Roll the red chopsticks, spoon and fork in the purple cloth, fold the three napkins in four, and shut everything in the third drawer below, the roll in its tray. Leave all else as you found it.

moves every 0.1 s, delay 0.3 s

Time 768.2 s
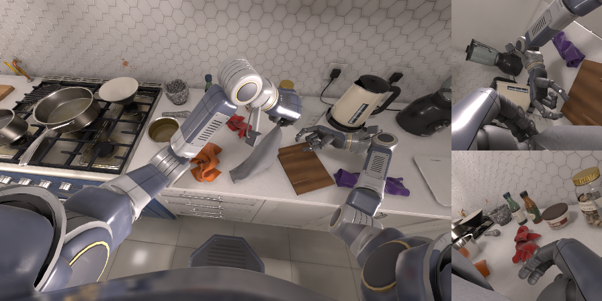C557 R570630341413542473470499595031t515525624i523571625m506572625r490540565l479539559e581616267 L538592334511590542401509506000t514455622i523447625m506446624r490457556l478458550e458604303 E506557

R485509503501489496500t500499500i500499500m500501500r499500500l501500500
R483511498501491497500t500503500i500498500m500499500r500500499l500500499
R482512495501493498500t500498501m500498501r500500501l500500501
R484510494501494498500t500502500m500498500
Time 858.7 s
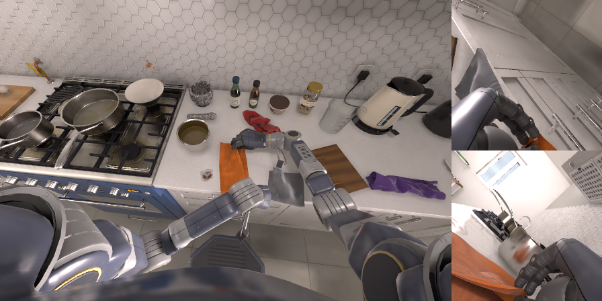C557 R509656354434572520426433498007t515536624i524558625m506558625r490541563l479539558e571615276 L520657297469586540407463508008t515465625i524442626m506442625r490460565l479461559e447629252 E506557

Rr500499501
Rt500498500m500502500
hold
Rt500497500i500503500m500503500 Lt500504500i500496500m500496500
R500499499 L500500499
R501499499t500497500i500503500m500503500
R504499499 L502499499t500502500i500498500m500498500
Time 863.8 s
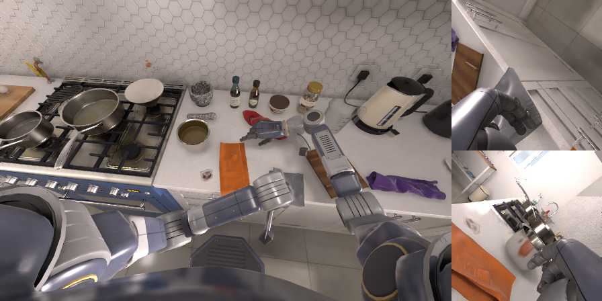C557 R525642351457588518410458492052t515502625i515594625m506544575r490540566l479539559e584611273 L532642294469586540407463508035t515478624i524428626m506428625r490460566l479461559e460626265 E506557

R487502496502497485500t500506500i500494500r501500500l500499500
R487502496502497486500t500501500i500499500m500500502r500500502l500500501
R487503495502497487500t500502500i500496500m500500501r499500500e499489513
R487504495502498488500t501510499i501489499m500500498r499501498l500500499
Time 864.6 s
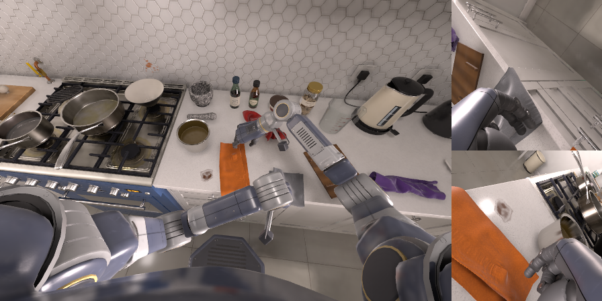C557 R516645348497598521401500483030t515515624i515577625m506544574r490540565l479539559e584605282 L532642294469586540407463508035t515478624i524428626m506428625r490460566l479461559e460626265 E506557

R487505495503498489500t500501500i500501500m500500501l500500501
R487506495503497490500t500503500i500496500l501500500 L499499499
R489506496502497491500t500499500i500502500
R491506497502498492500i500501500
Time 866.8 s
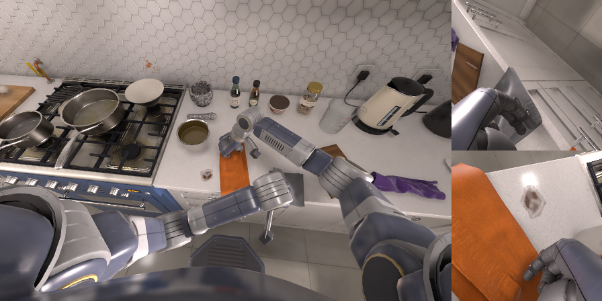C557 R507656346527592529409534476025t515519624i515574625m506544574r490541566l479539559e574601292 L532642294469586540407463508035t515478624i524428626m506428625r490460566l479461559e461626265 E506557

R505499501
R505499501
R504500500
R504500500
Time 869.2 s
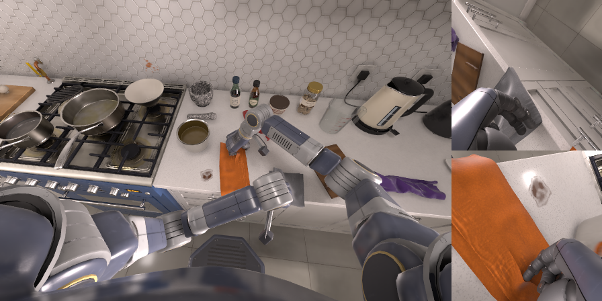C557 R514655348527592528409534477025t515519624i515574625m506544574r490541566l479539559e578600291 L532642294469586540407463508035t515478624i524428626m506428625r490460566l479461559e461626265 E506557

R504495501
R505496501
R505497501
R504498500
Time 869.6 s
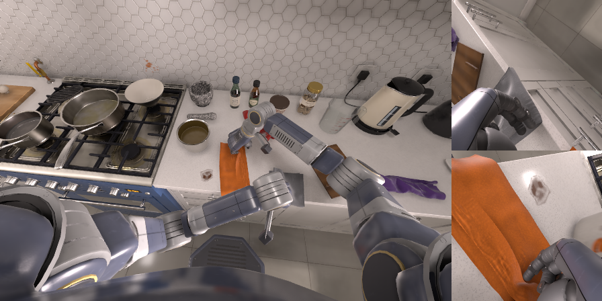C557 R516653349527592528409534477025t515519624i515574625m506544574r490541566l479539559e579599291 L532642294469586540407463508035t515478624i524428626m506428625r490460566l479461559e461626265 E506557

R503498500
R502498500
R502499500
hold
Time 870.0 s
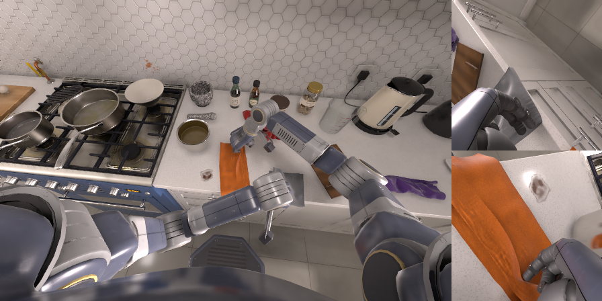C557 R518652350527592528409534477025t515519624i515574625m506544574r490541566l479539559e580599290 L532642294469586540407463508035t515478624i524428626m506428625r490460566l479461559e461626265 E506557

hold
R499499499
hold
hold
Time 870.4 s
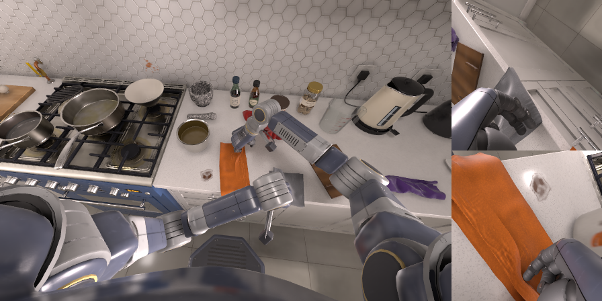C557 R519651350527592528409534477025t515519624i515574625m506544574r490541566l479539559e581598290 L532642294469586540407463508035t515478624i524428626m506428625r490460566l479461559e461626265 E506557

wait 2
R500500500500500501500t500503500i500498500
R500500501499501502500t500508499i500493499m500500498r500500498l500500498
R500500502499502503500t500503500i500497500m500500499r500499500l499500500
R500500502499503503500t500507499i500493499m500500498r500500498l500500499
R501501502499503503500t500497501i500503501m500500501r500500502l500500501
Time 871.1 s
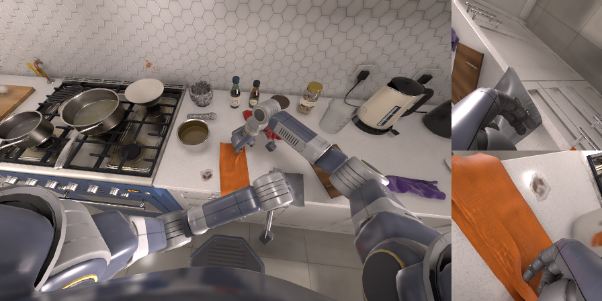C557 R519651350527592528409534477024t515520624i515574625m506544574r490541566l479539559e581598290 L532642294469586540407463508035t515478624i524428626m506428625r490460566l479461559e461626265 E506557

R500501502500503504500t500498500i500501500r500500501
R500501503500503504500i500503501m500500502
R500501503499503504500t500501500i499500500
R500501502499503505500t500506499i500495499m500500499
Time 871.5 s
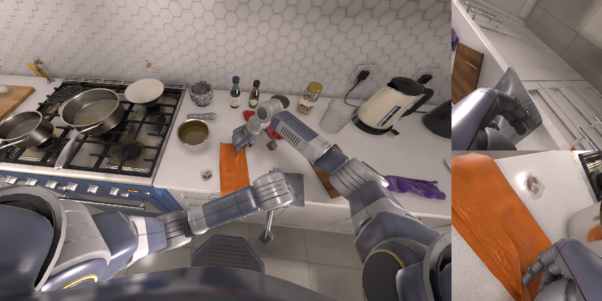C557 R520652352524594526407529480015t515526624i515568625m506543572r490540565l478539559e581599289 L532642294469586540407463508035t515478624i524428626m506428625r490460566l479461559e461626265 E506557

R499501502499503505500t500502501i500497500m500500501
R499501503500503505500t500504499i500494499m500500499
R500501503500503505500t500499501i500500501m500500501
R500501502499503504500t500499500i500501500
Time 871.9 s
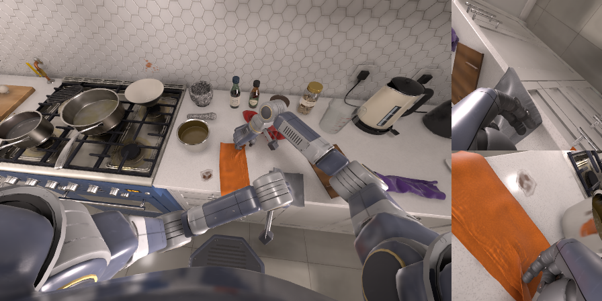C557 R520653353518595524404522484017t515525624i515570625m506543574r490540566l478539559e581601288 L532642294469586540407463508035t515478624i524428626m506428625r490460566l479461559e461626265 E506557

R500501501499502503500
R499500500
hold
hold
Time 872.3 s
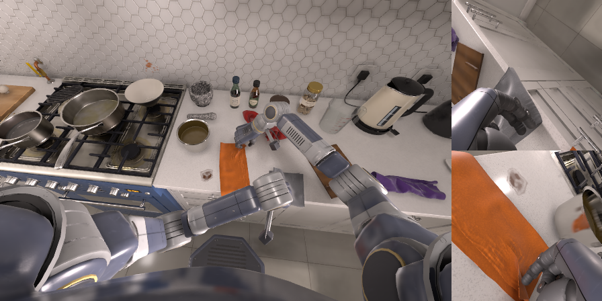C557 R520653355513597522402515488014t515526624i515568625m506543574r490540566l478539559e581602287 L532642294469586540407463508035t515478624i524428626m506428625r490460566l479461559e460626265 E506557

hold
R500499499500500504500
R501499499500501508500
R502500499499501512500
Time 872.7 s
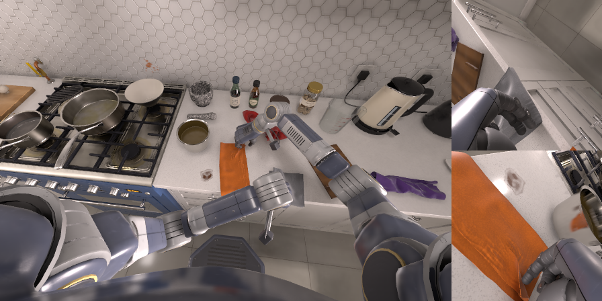C557 R519654355511597522402514489015t515525624i515568625m506543574r490540566l478539559e581602286 L532642294469586540407463508035t515478624i524428626m506428625r490460566l479461559e461626265 E506557

R502500500499502515500
R503500500499502516500
R503501500499502517500
R503501500499502517500
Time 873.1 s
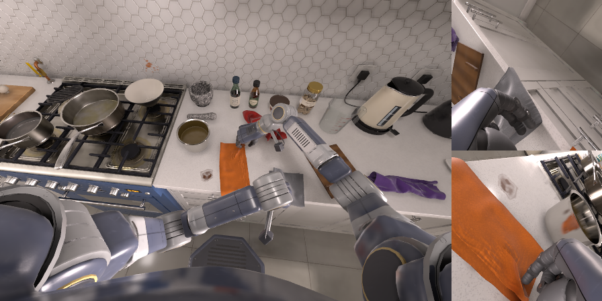C557 R520654355495598521400497491015t515525624i515568625m506543574r490540566l478539559e582606282 L532642294469586540407463508035t515478624i524428626m506428625r490460566l479461559e460626265 E506557

R502501500499501516500i500501500e498506494
R501501499499501516500t500505499i500496499m500500499
R502501500499502516500t500501500i499498500m500501500
R502501499499502516500t500505499i500496499m500500499
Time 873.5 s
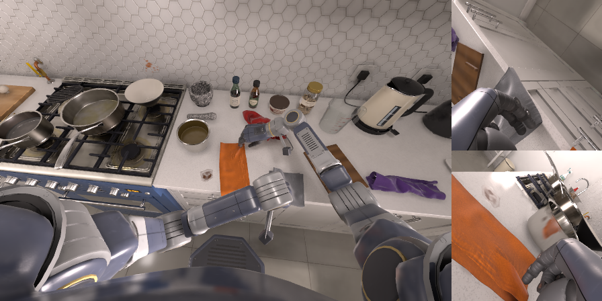C557 R520654355474595520403475493015t515525624i515568625m506543574r490540566l478539559e581610278 L532642294469586540407463508035t515478624i524428626m506428625r490460566l479461559e460626265 E506557

R501501499499501515500t500500501i500500501m500500501
R500501499499501515500t501504499i501496499m500500499
R500501500500501514500t500500501i500500501m500500501
R500502500500501511500t500503500i500498500m499500500
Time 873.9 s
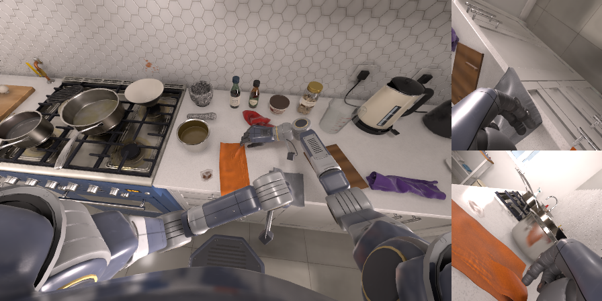C557 R521654356453586519412452496011t515529624i515565625m507544574r490540566l478539559e579612276 L532642294469586540407463508035t515478624i524428626m506428625r490460566l479461559e460626265 E506557

R499501499500501507500t501508498i501493498m500500498r500501498l501500498
R498500498t500501500i500499500m500501500r500500501l501500500
R498501498500500501500t500504499i500495499m500500499r500500499l500500499
R497501499t499498501i499502501m500500502r500500501l500500501
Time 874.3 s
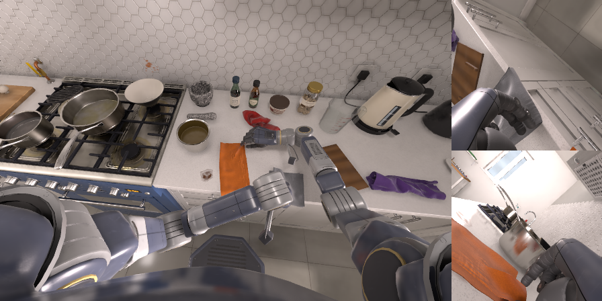C557 R520655356438576520423437498008t515531624i516564625m506543574r490540566l478539559e576613277 L532642294469586540407463508035t515478624i524428626m506428625r490460566l479461559e460626265 E506557

Rt500501501i500498501
R498500499t500501501i500499501m500500501
R498500499t500503500i500496500
Rt500501500i500498500
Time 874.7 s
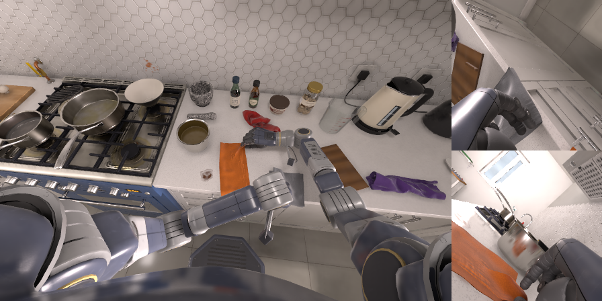C557 R520655356436574520424435498003t515534624i516561625m506543574r490540565l479539559e575613277 L532642294469586540407463508035t515478624i524428626m506428625r490460566l479461559e460626265 E506557

R498500499t500508498i501492498m500500498r500500499l500500499
Rt500502499i500498499m499500500r500500501l501500500
Rt501509497i502491497m500500498r500500499l500500499
Rt500499500i500499500m500500501r500500501l500500501
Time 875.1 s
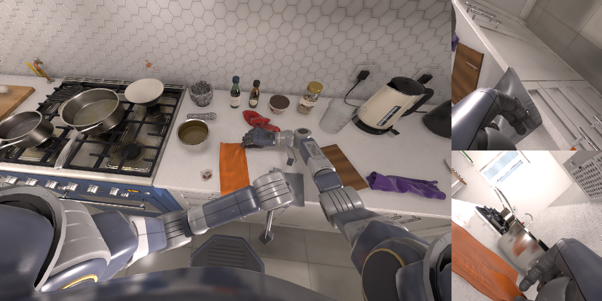C557 R519655356436574520424435498000t515537624i516556625m506544574r490540566l479539559e575613277 L532642294469586540407463508035t515478624i524428626m506428625r490460566l479461559e460626265 E506557

Rt500507498i501493498m500500498r500500498l500500499
Rt501515495i502486494m500500497r500500497l501500497
Rt502517493i503484492
Rt502517493m500500497r500500497
R498499499i503485493m500500497r500500497l501500498
Rm500500497l500500498
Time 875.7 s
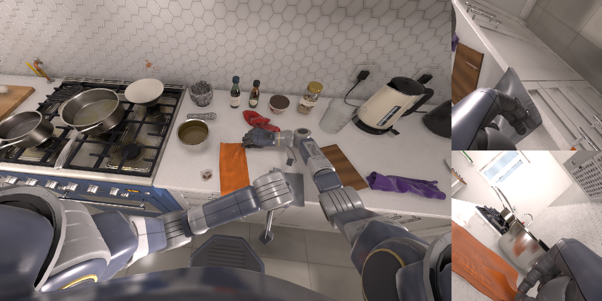C557 R519656356436574520424435498000t516541623i517553624m506544572r490540564l479539558e575613277 L532642294469586540407463508035t515478624i524428626m506428625r490460566l479461559e461626265 E506557

Rm500500497r500500497l500500498
Rm500500497l500500498
Rm500500497r500501497l500501498
Rm500500497
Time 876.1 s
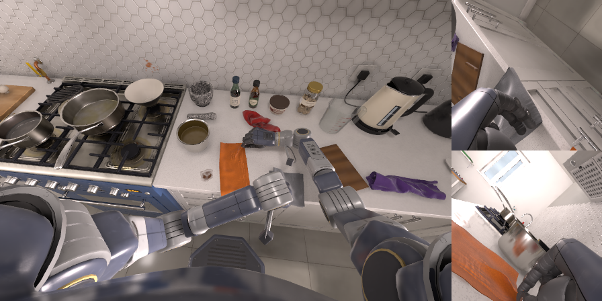C557 R519656356436574520424435498000t514543622i517552624m506544568r490540561l479539555e575613277 L532642294469586540407463508035t515478624i524428626m506428625r490460566l479461559e461626265 E506557

Rm500501498l500501499
Rr499501499l500501499
Rm500501499
Rr500501499l500501499
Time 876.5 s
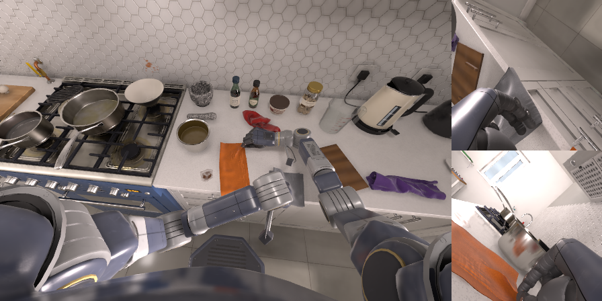C557 R519656356436574520424435498000t514543622i517552624m506544564r490541557l479540552e575613277 L532642294469586540407463508035t515478624i524428626m506428625r490460566l479461559e461626265 E506557

Rr500502499
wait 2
R498498499500500499500 L497499500500499499500t500501500i500499500m500499500
R498497499 L494499502500499497500
R497496498500500498500 L491498504500499495500i500499500m500499500
R497494498500500498500 L487498506500498494500t500502500i500498500m500499500
R496492498500500497500 L484497509500498492500i500499500m500499500
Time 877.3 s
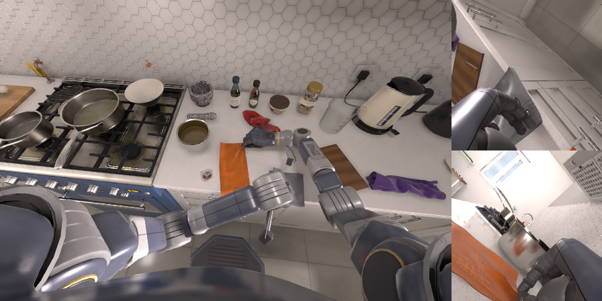C557 R518655356437575520423436498000t514543622i517552624m506545563r490543556l478542551e575613277 L531642294470587540407464507036t515478624i524428626m506428625r490460566l479461559e459627264 E506557

R495491499500500497500 L481497510500497490500i500499500m500499500
R495490499500500497500e505497500 L480496510500497490500m500499500
R495490499499500497500 L480497511500497490500
R496490499500500496500 L481498512500497490500
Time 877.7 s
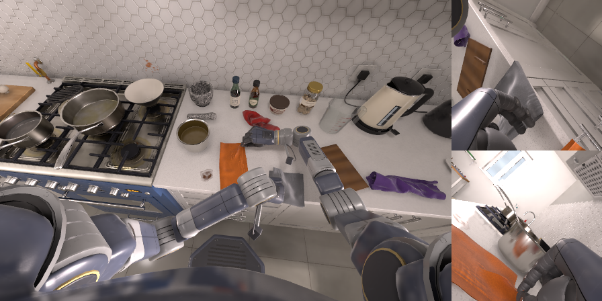C557 R517653356439577520421438498000t514543622i517552624m506545563r490543556l478542551e576614276 L526641298478589539404474505039t515480624i524426626m506427625r490460566l479461559e452629257 E506557

R495491499500500496500 L481499511500497489500
R495492499500500497500 L482500511500497489500
R495492499500500497500 L482502512500498489500
R495492499500500496500 L482503513501498489500
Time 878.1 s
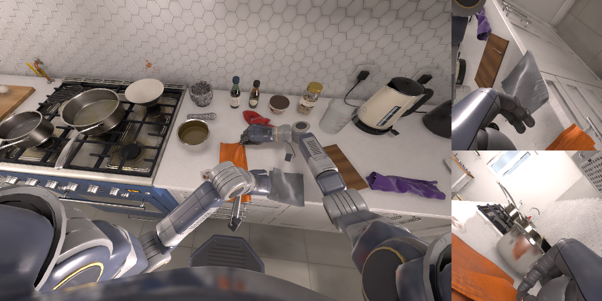C557 R516650356443580519419442498000t514543622i517552624m506545563r490543556l478542551e577613275 L520641303489592538401488501040t515480624i524426626m506426625r490460566l479461559e446629250 E506557

R495492499501500496500 L482504513501498489500
R495492499501500496500 L483505513501498489500
R495492499500500496500 L484505513500498490500
R496493500500500496500t503515494 L485504511500498491500
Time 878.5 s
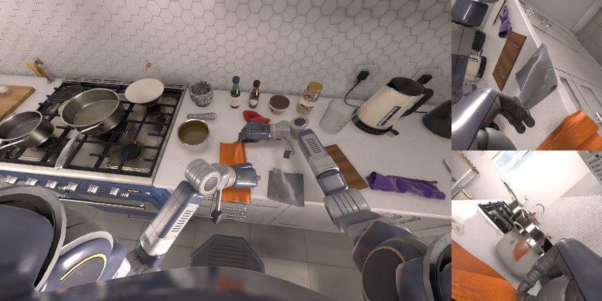C557 R514646356448583519415447498000t514543622i517552624m506545563r490543556l478542551e578613275 L512641309505592538400507497040t515480624i524426626m506426625r490460566l479461559e441628236 E506557

R496495500500500497500 L487502509501498492500
R497496499 L491502506501498494500
R498497499500500499500 L494501504500499497500
R499498499
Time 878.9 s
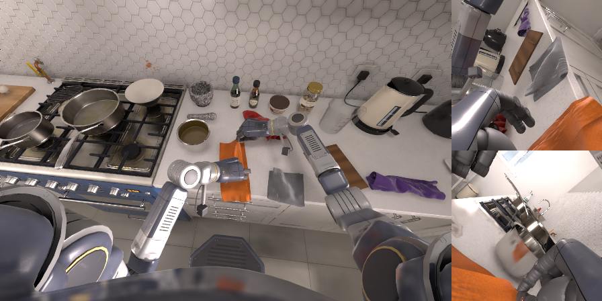C557 R513644356452586519412452498000t514543622i517552624m506545563r490543556l478542551e579612276 L506643314516591538402520494040t515480624i524426626m506426625r490460566l479461559e441627232 E506557

hold
hold
hold
hold
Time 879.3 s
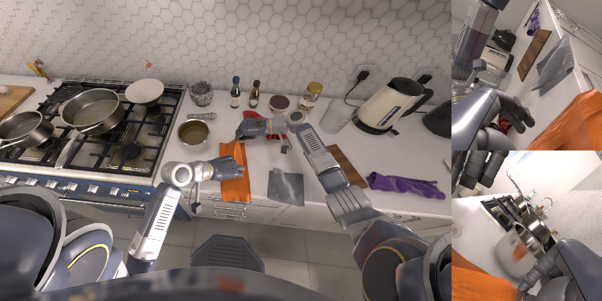C557 R512643356454587519412453498000t514543622i517552624m506545563r490543556l478542551e579612277 L504644316521590539404526493040t515480624i524426626m506426625r490460566l479461559e441627230 E506557

L500500498
L501500498
hold
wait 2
L499502503499500499500t500499500i500501500m500501500
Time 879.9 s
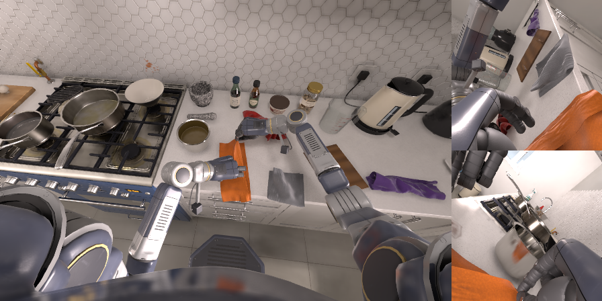C557 R512643356454587519412453498000t514543622i517552624m506545563r490543556l478542551e579612277 L504644316521590539404525493040t515480624i524426626m506426625r490460566l479461559e441627230 E506557

L500504508497500499500
L500506514495500499500t500494499i500503499m500503499r500500499
L500508519493501499500t500498500i500502500m500502500r499500500
L501509520493501499500t500495499i500503499m500502499r500500499
L501508519493500499500t500501500i500499500m500499500r500500501
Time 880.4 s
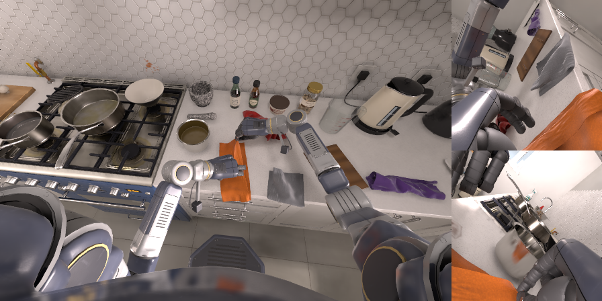C557 R512643356454587519412453498000t514543622i517552624m506545563r490543556l478542551e579612277 L504645319522591536404526492038t515480624i524427626m506427625r490460566l479461559e443628234 E506557

L501508516494500499500i500499500m500500501
L501508513496500500500i500499501m500500501
L503508510
L504508507
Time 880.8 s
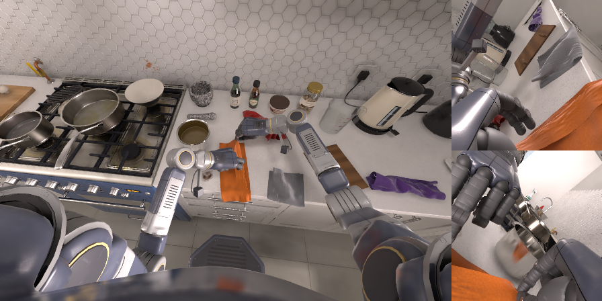C557 R512643356454587519412453498000t514543622i517552624m506545563r490543556l478542551e579612277 L504649326523593527404527490032t515476624i524429625m506429624r490460566l479461559e445629243 E506557

L504508506
L504507506
L506505504
L507504502
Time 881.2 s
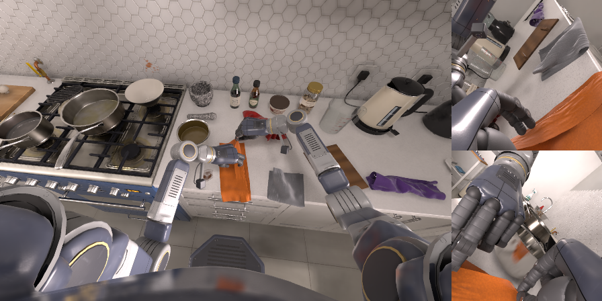C557 R512643356454587519412453498000t514543622i517552624m506545563r490543556l478542551e579612276 L506653331523594524404526489034t515477624i524428626m506428626r490460567l479461559e447629248 E506557

L508502501
L509499500
L510498499
L510499499
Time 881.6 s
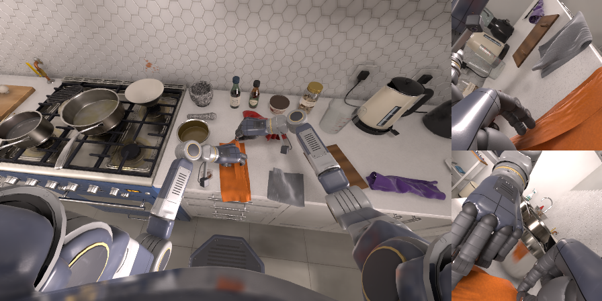C557 R512643356454587519412453498000t514543622i517552624m506545563r490543556l478542551e579612276 L508655333523594524404526489034t515477624i524428626m506428626r490460567l479461559e448629251 E506557

L509499497
L508499494
L507499491
L506499489
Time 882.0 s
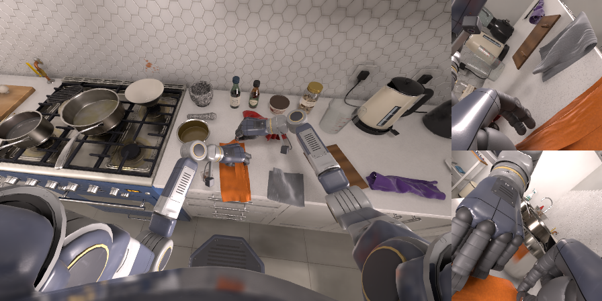C557 R512643356454587519412453498000t514543622i517552624m506545563r490543556l478542551e579612277 L513655334523594524404526489034t515477624i524428626m506428626r490460567l479461559e448629252 E506557

L505499488499500500500
L504500488497501500500
L504501488495501501500
L503500488494501502500
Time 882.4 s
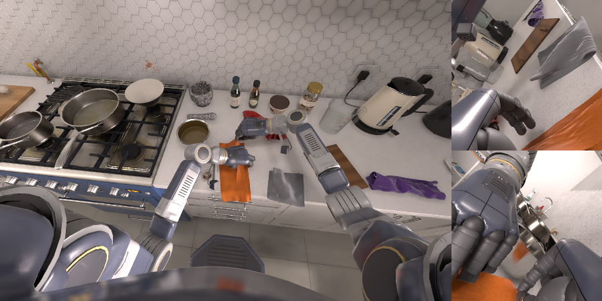C557 R512643356454587519412453498000t514543622i517552624m506545563r490543556l478542551e579612276 L516655330523594524404526489034t515477624i524428626m506428626r490460567l479461559e447629250 E506557

L503500488494502502500
L503500488494502501500
L502501490495501501500
L501500492497501501500
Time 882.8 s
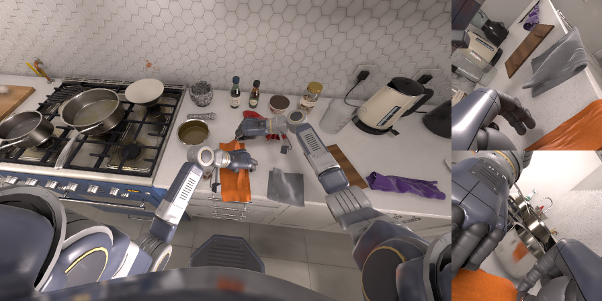C557 R512643356454587519412453498000t514543622i517552624m506545563r490543556l478542551e579612277 L518655325522596517404524489034t515477624i524428626m506428626r490460567l479461559e447629250 E506557

hold
hold
hold
hold
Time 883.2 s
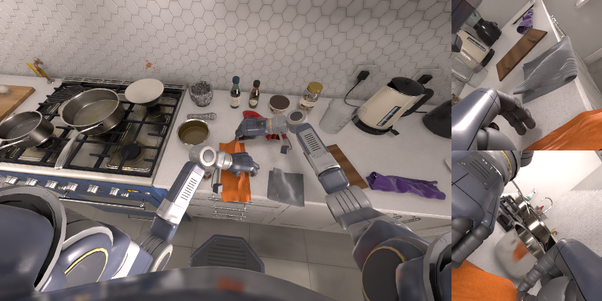C557 R512643356454587519412453498000t514543622i517552624m506545563r490543556l478542551e579612277 L519656321520597510403521489034t515477624i524428626m506428626r490460567l479461559e447629251 E506557

hold
L500500496499500500500i500501500m500501500
L501500493i500502500
L502500490499500500500t500496500i500504499m500503499r500500499
L502500488499500500500t500498501i500501500m500502500
L502501486498500500500t500496499i500503499m500503499
L502500486t500501500i500499500m500500501
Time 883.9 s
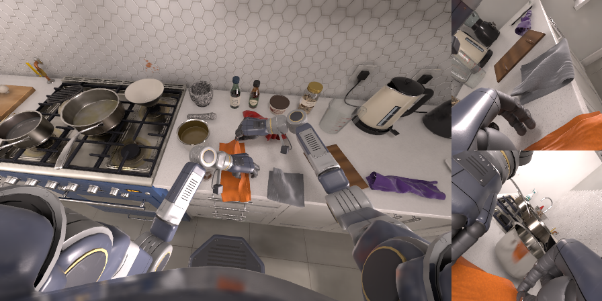C557 R512643356454587519412453498000t514543622i517552624m506545563r490543556l478542551e579612276 L519656319520598509403521489033t515478624i524429626m506429625r490460567l479461559e447629250 E506557

L502500486499500500500t500501500m500499500
L502500486499500500500
L502500486
L502501485
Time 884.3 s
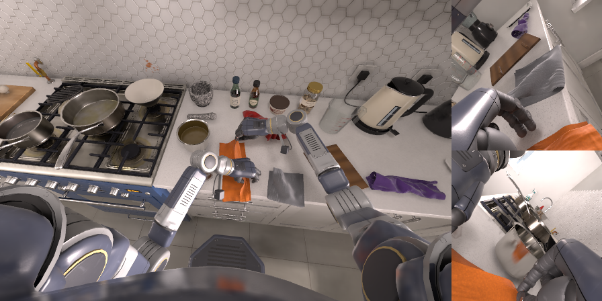C557 R512643356454587519412453498000t514543622i517552624m506545563r490543556l478542551e579612277 L520656314520598507403521489027t515474624i524432625m506432625r490460566l479461559e446629247 E506557

L502500485
L502500485
L501500488
L500500491
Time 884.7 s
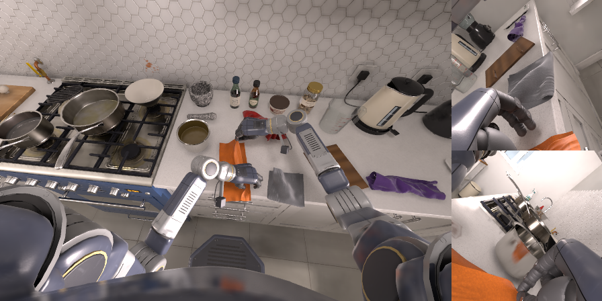C557 R512643356454587519412453498000t514543622i517552624m506545563r490543556l478542551e579612277 L521657308520598506403520489030t515476624i524431625m506430625r490460566l479461559e444629243 E506557

L500500495
hold
L500499499
hold
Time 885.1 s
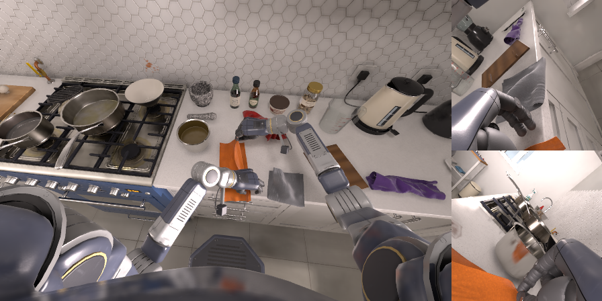C557 R512643356454587519412453498000t514543622i517552624m506545563r490543556l478542551e579612277 L522657304520598506403520489030t515476624i524431625m506430625r490460566l479461559e442629240 E506557

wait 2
L499500498t500498500i500502500m500502500
L499500496500500501500t500495500
L499499495501501502500t500497500i500502500m500503500
L499499494501501503500t500496500
